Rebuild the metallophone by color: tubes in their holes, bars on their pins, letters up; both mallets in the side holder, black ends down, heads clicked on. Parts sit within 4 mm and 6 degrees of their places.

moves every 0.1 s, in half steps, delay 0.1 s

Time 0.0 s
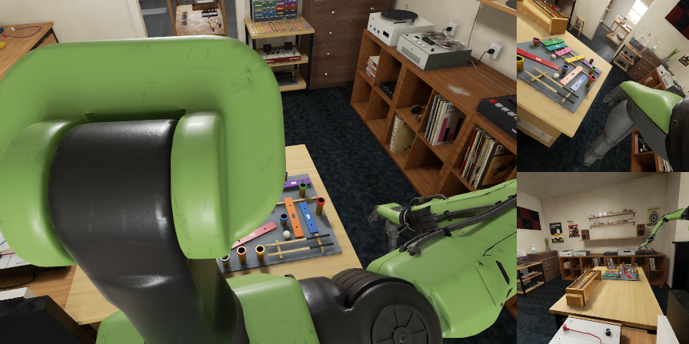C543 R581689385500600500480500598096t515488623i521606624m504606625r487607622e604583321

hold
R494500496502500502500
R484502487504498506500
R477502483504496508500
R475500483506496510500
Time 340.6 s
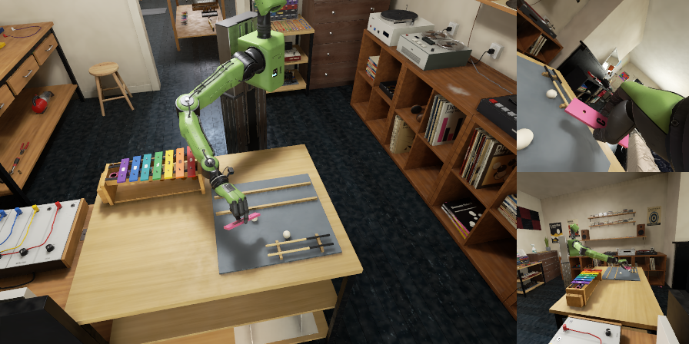C543 R476718424519583447560447440016t515525624i515566625m506545562r490544556e422666524

R496474466489534488500i503483495
R498472468492534488500t502518495
R498470470492534488500t501517495i502484495
R500468472493534489500
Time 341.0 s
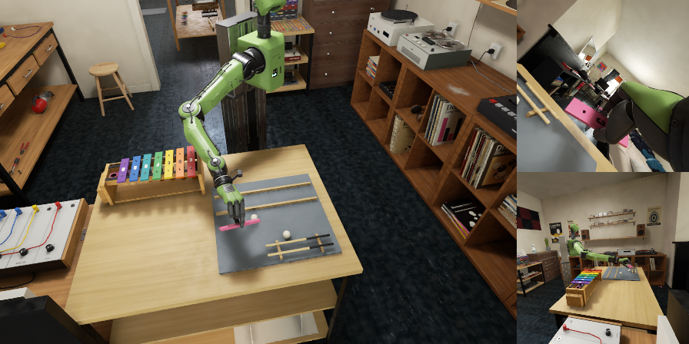C543 R475713416512577438539439431016t515525624i515566625m506545562r490544556e424674525

R501464470496534489500t501516496
R501460473498534490500t502518495i503484495
R504458475500534490500t502519495i503483495
R505458481503530490500
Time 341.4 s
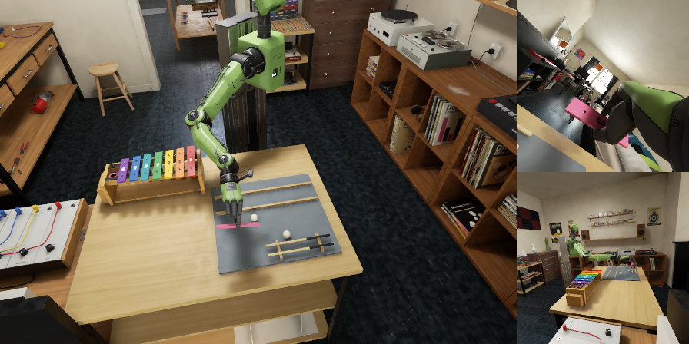C543 R474705410502575434515434426016t515525624i515566625m506545562r490544556e431683523

R504460485505524491500t502520494i503482494
R501472493503514497500
R498488499
Rt502521494i502481493
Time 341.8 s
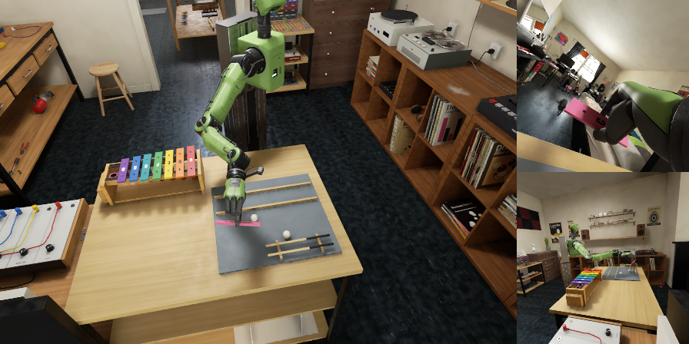C543 R475698407494577436498436423016t515525624i516566625m506545562r490544556e440687520

R497498500500500500500t502522494i502479493
hold
R502498501t502523493 B500500494
Rt502522493 B500500484
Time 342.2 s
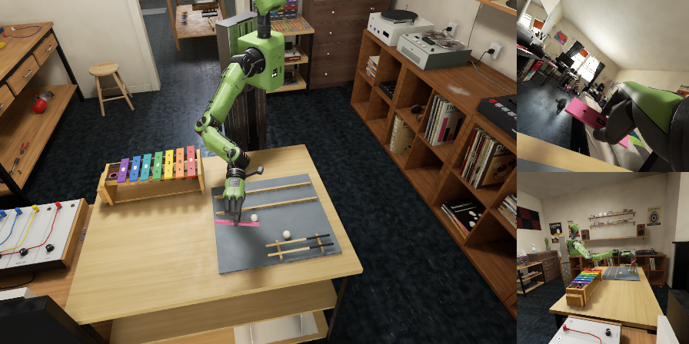C543 R475698407494577436498436423015t515525624i515566625m506545562r490544556e440686520

Rt502521494 B500500471
R496500502i504480493 B500500459
R494500501 B500500449
Rt501520494i503480494 B500500441
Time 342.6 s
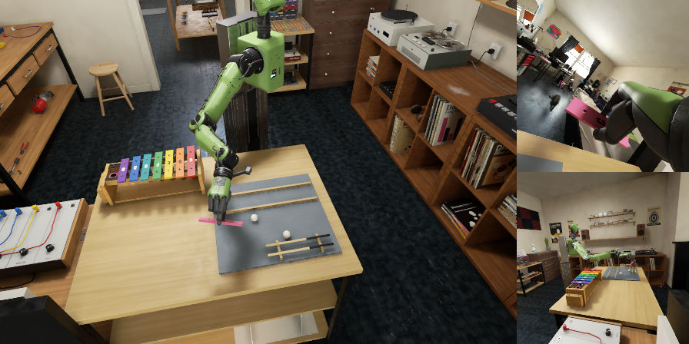C543 R458698409489577437492436424015t515525624i515566625m506545562r490544556e432686524

R499498502t502522493i502480493 B500500434
Rt502523493i502478493 B500500427
R499498502 B500500423
Rt502522494i504479493 B500500422
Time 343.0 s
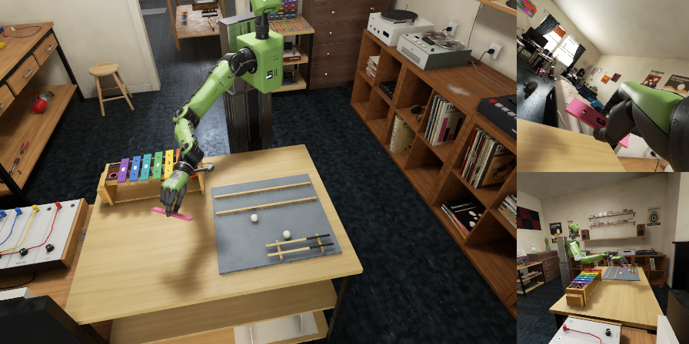C543 R414698420477577440477436427015t515525624i515566625m506545562r490544556e411686538

R499498502t502521494i504480493 B500500422
Rt501519495i503481494 B500500424
Rt502518495i502482494 B500500427
Rt502519495 B500500432
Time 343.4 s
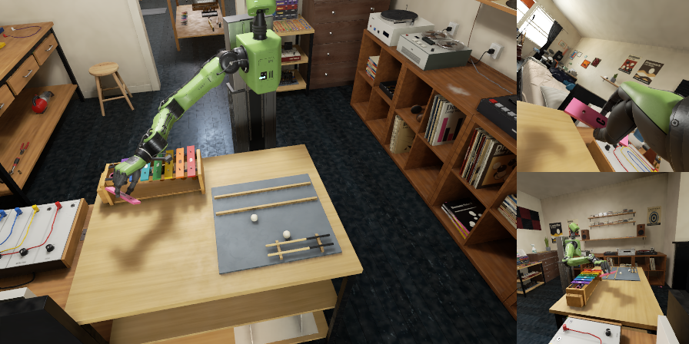C543 R367698443464577447461436434015t515525624i516566625m506545562r490544556e392686559

R502498500 B500500439
B500500448
R504498498 B500500458
B500500469
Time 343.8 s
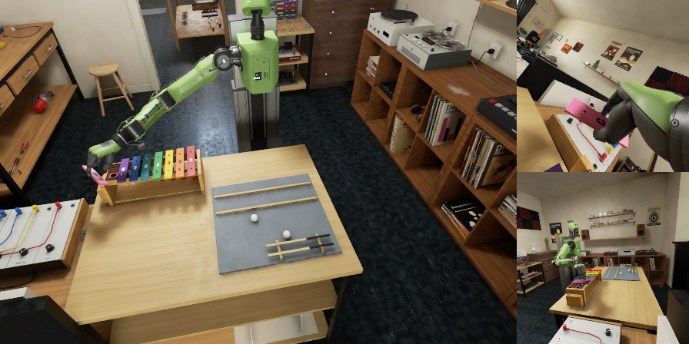C543 R334698470454577454449436443016t515525624i515566625m506545562r490544556e380686579

Rt502518495i503483495 B500500481
R502498498
R504496498t502519495
hold
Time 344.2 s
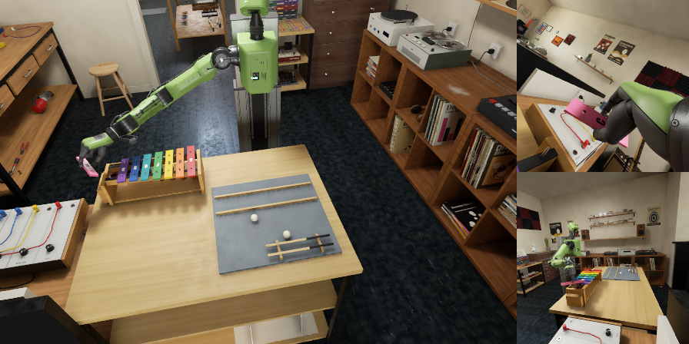C543 R324698480452577458446436446016t515525624i516566625m506545562r490544556e377686586

Rt501520494i502481494
hold
hold
R504504500502508496500
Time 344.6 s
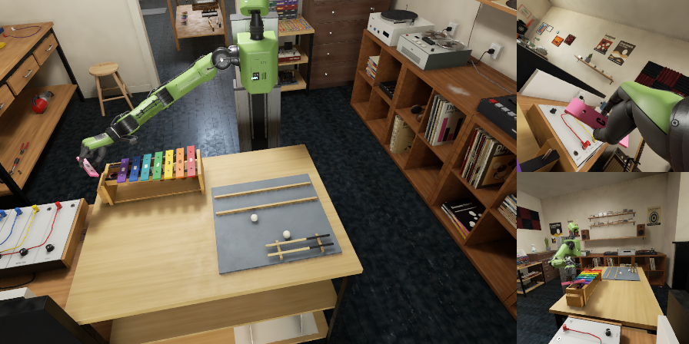C543 R324698479452577457446436446016t515525624i515566625m506545562r490544556e377686586

R508508501505514490500
R512510503507520485500
R512510505509524481500t502519495i503482495
R515508507510524479500
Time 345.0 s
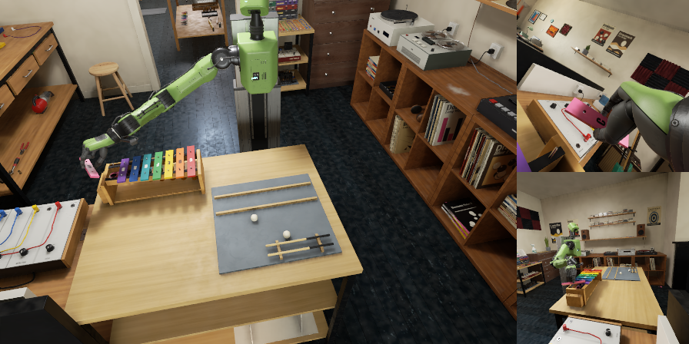C543 R326700480454581464437442449015t515525624i515566625m506545562r490544556e379688582

R517506509512524479500
R519504511512522477500
R521502512512522477500t502517496i503484495
R521500514510522477500t501516496
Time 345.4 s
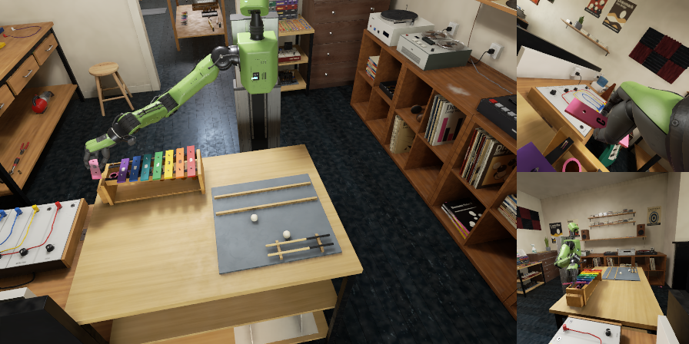C543 R329702482463590479420457457016t515525624i515566626m506545562r490544556e384689573

R523500514510520475500i502485495
R521502514510520475500t502517496
R521506512510520475500t502518495i501484495
R519512512508520475500t502520494i502481494
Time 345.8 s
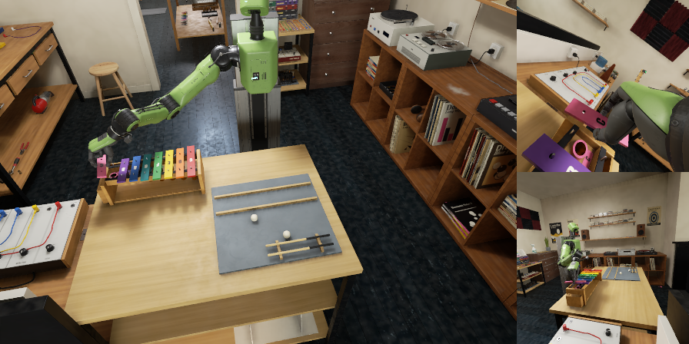C543 R335703486478597491408476468016t515525624i515566625m506545562r490544556e388687565

R517516511508520475500t502521494i503480494
R513516509506516479500
R510512505505512484500
R506506504
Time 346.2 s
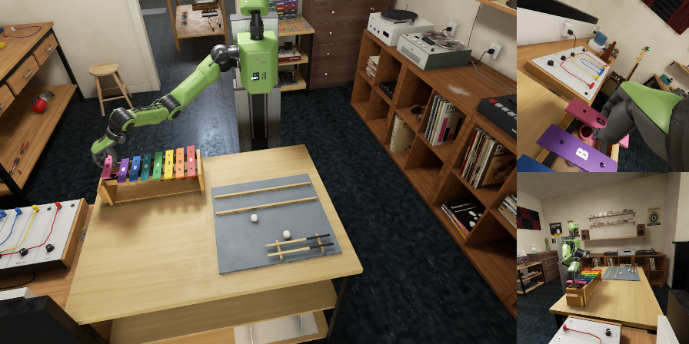C543 R339706488495600498402495481015t515525624i515566625m506545562r490544556e391684559

R502500502502502498500
Rt502519495i503482494
R500498500500500500500
hold
